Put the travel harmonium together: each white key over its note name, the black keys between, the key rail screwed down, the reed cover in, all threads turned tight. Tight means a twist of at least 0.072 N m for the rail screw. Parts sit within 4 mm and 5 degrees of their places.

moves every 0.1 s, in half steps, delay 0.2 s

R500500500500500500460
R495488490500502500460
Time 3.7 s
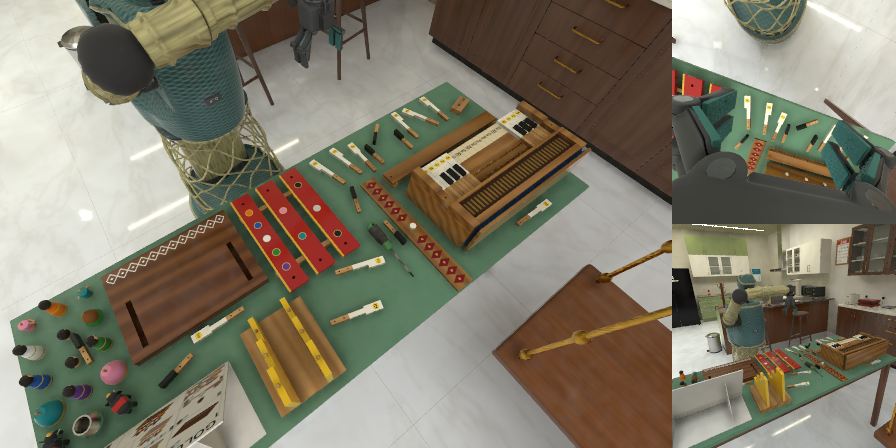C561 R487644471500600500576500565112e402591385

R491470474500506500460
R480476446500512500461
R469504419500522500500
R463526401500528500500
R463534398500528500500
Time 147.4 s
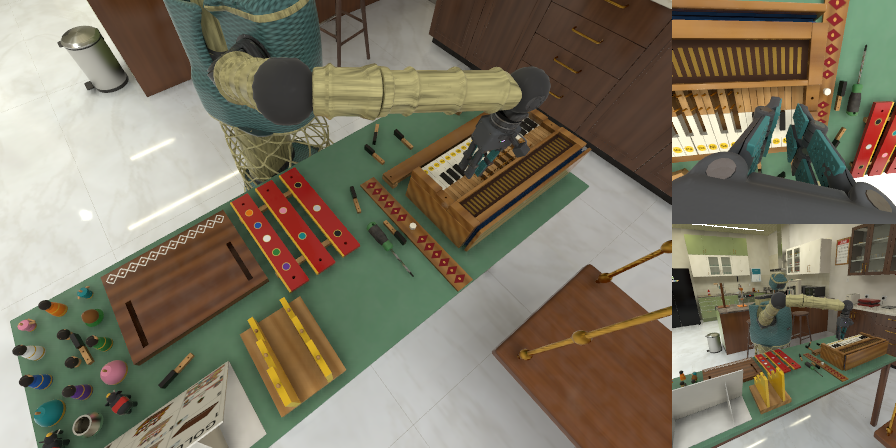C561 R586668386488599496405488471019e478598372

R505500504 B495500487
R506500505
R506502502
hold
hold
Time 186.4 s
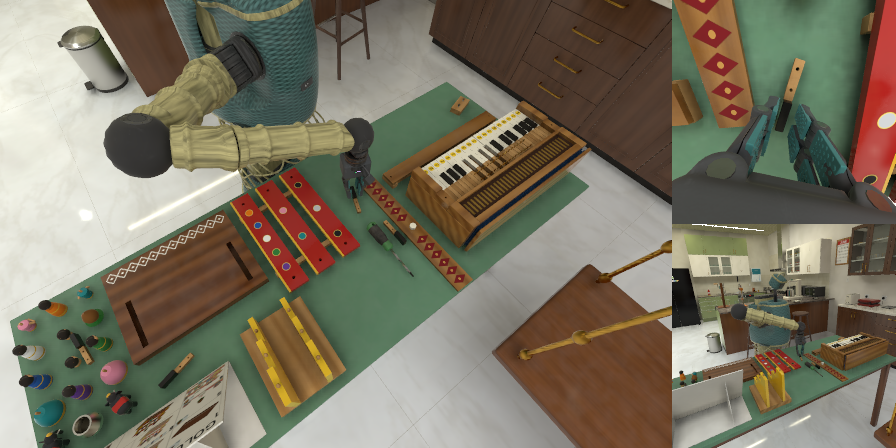C561 R513712402500600500403500476024e410613355

hold
R501498502500500500483
hold
hold
R500500500
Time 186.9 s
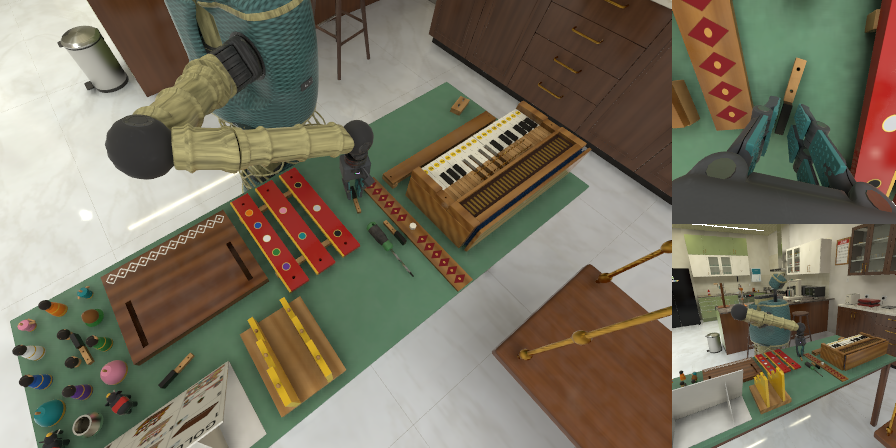C561 R513713402500600500403500475016e411613354

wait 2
R500468500500498500500
R500434500
R501408502500494500500e472474512
R503394501500492500500e471472514
R504388500501492502500e477466518
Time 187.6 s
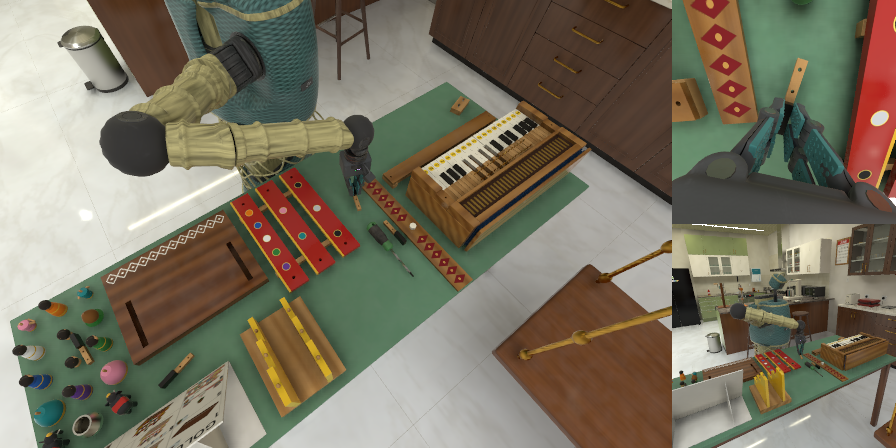C561 R513706402500600500403500475012e408611355

R510390502501492502500e491464519
R536404508501490502500e523458518
R565422516500490500500e559454521
R591456520498492501500e589460521
R603486523498492501500
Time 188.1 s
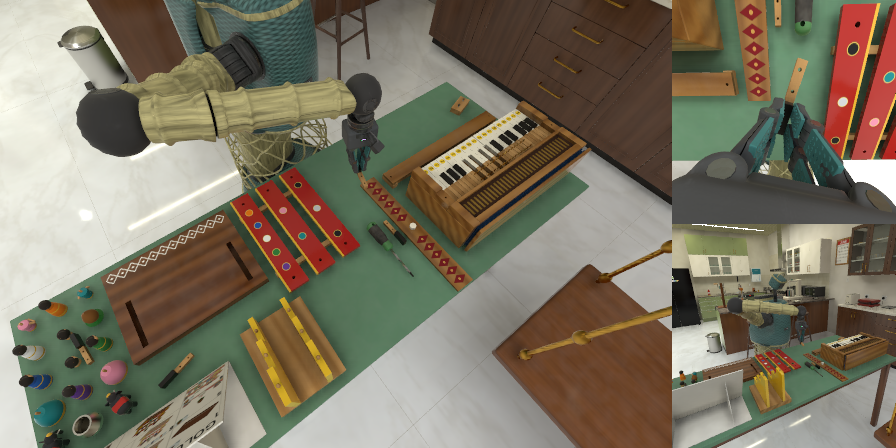C561 R517678402500600501406501467012e405602360

R611502525500490500500
R611506525501490497500
R611506525499492498500
R611506524499492498500
R614508527499490498500
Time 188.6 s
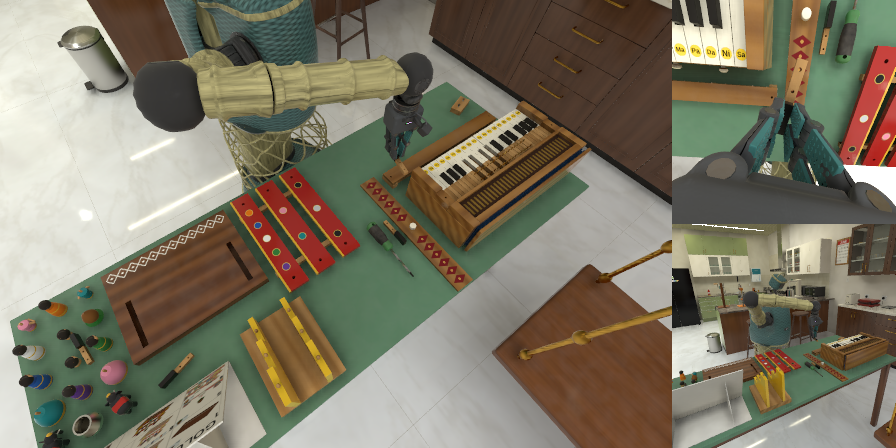C561 R544672409499600500409499459012e433594366

R613508526499490498500e606514529
R611506525499492498500
R611508525499492498500
R611506525498490496500
R611506525498490496500
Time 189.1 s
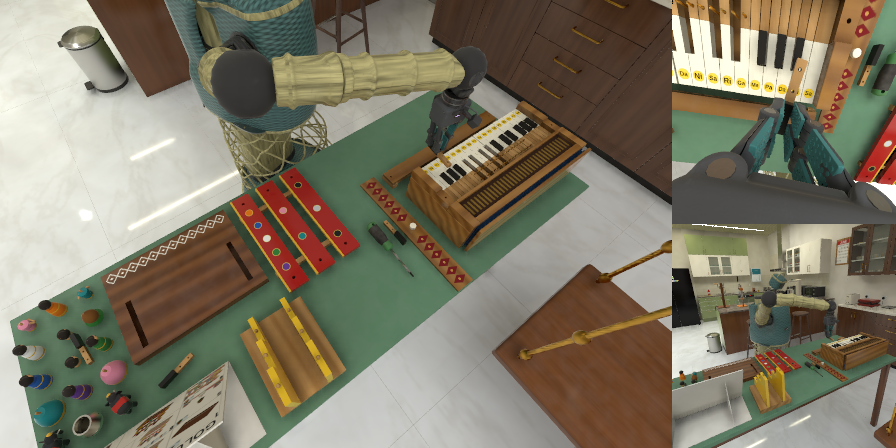C561 R574673415498600500412499452012e463595375

R610508523499492498500
R610510523499492498500
R605510522499492498500
R592510522499492498500
R565516516
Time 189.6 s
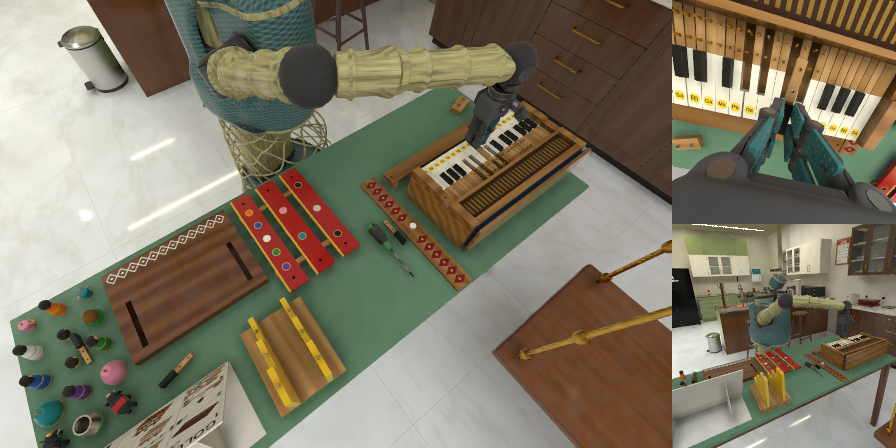C561 R604675422499600500417499444012e490602388

R539522509498498496500
R517516504
hold
R501500502
hold
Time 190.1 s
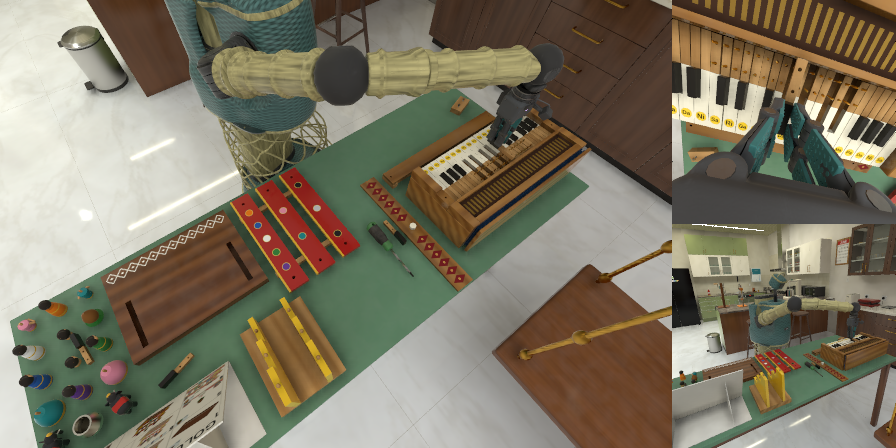C561 R620679426500600500419500441012e503608397

R499500498
hold
hold
hold
hold
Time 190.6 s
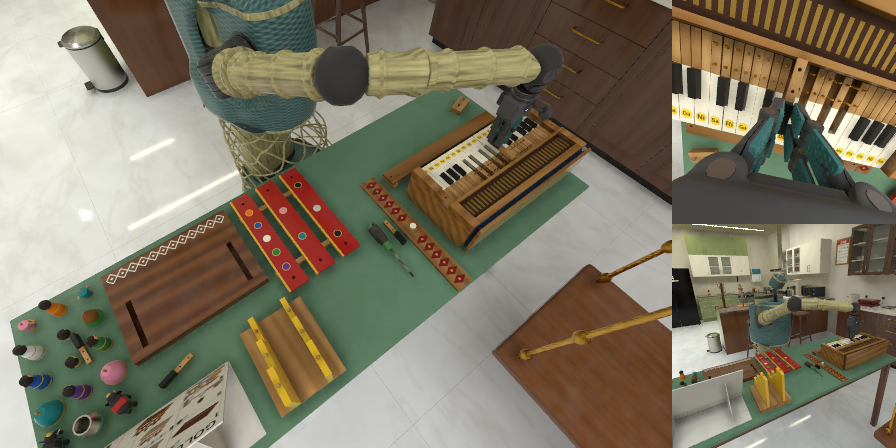C561 R620679425500600500419500441012e503608397

R501504502
R501510502
R501512502500498500500
R500510500
R500510500
R500512500
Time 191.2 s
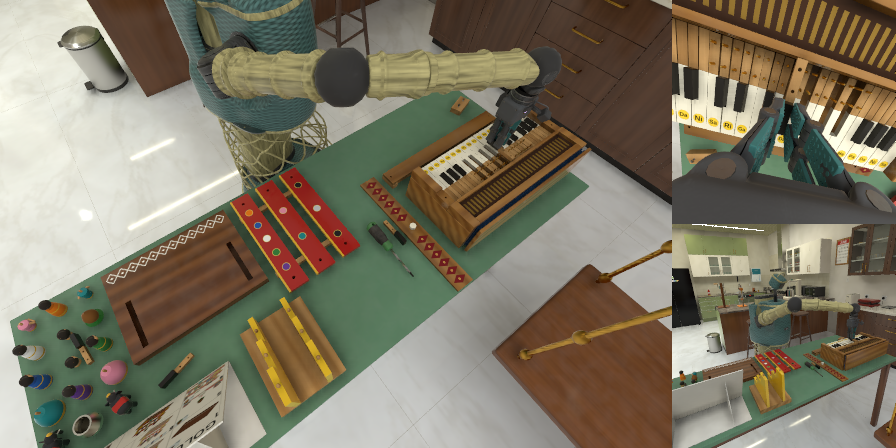C561 R620681426500600500420500441012e503609397

R500512500
R500510500
R500508500
R500510500
R500512500
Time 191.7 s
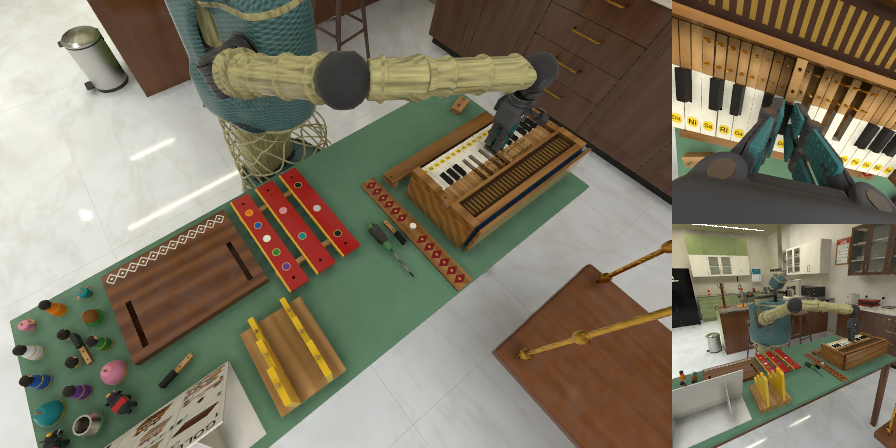C561 R620684426500600500420500441012e504611397

R500512500
R500508500
R500504500
hold
hold
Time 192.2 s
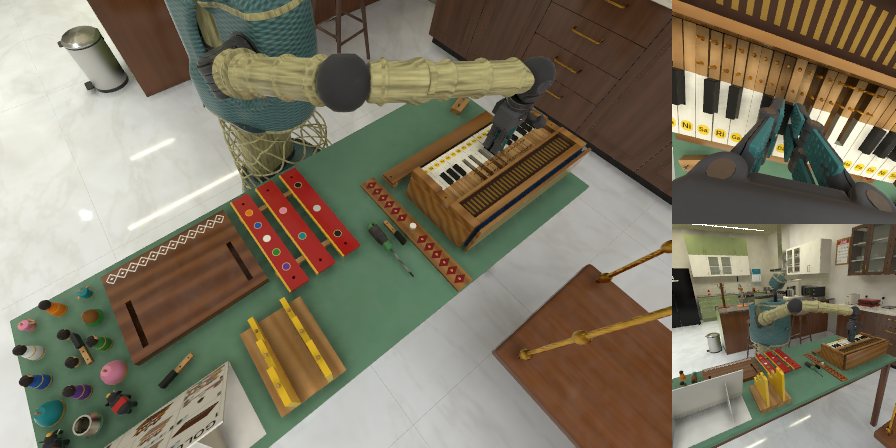C561 R620687426500600500420500441012e504612396

R500500500500500500510
R500500500500500500507
hold
hold
hold
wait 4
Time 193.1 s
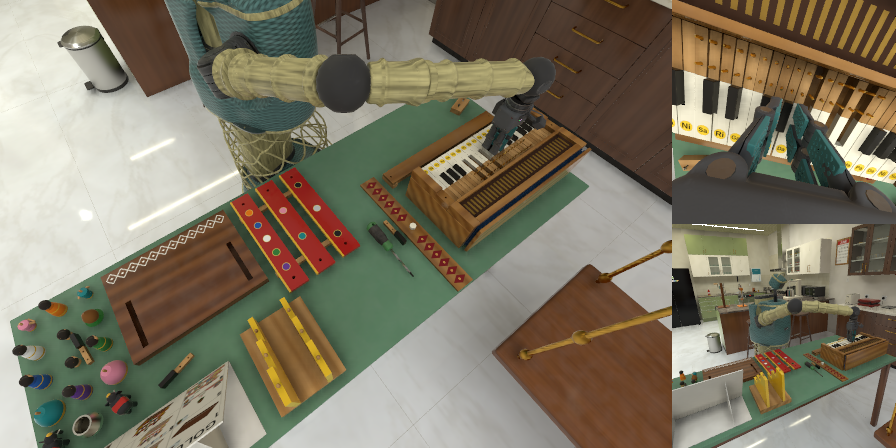C561 R620687425500600500420500441019e504612396

hold
R491476493500492500500
R477454482500480500500
R456456464500458500500
R440474452500438500513
R435490445500430500500
R435492445501428502500
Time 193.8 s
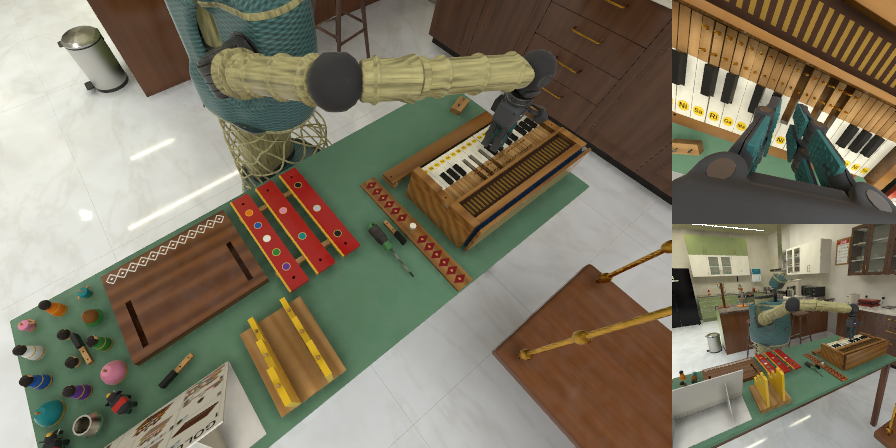C561 R615680421500600500431500428019e498609392

R433494446501428502500
R432496442501428502500
R431496440500428500500
R432494442500430500500
R433494444501430502500
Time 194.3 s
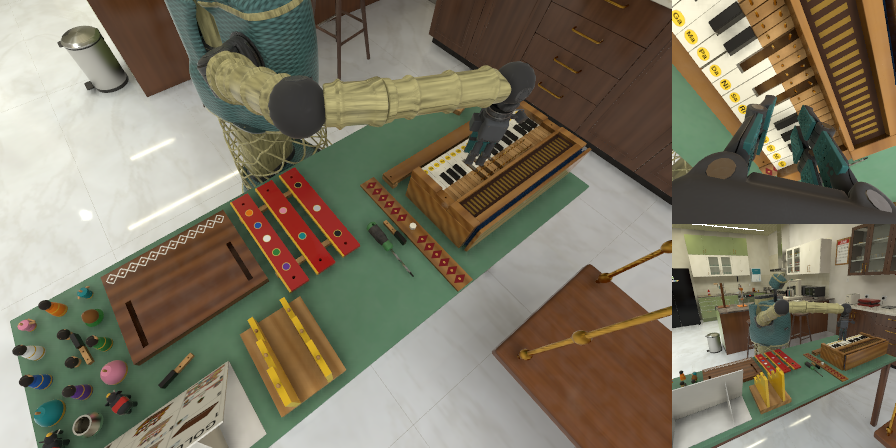C561 R597677406500600500492500400032e480611375

R433494444501428502500
R433496444501428502500
R433494444499428503500e432526462
R434494443498428501500
R434494443501430502500
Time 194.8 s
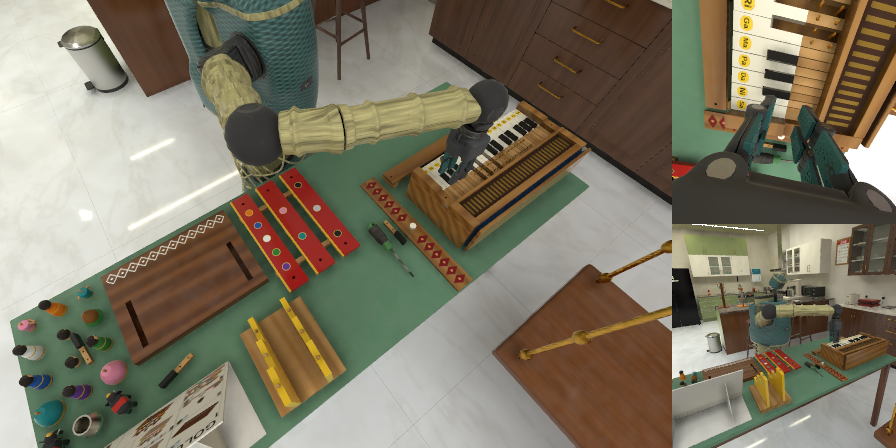C561 R578676390501600500557500418032e460616362

R433494444501430502500
R433498446500428500500
R434506448500428500500
R437518449501428502500
R449542457499428503500
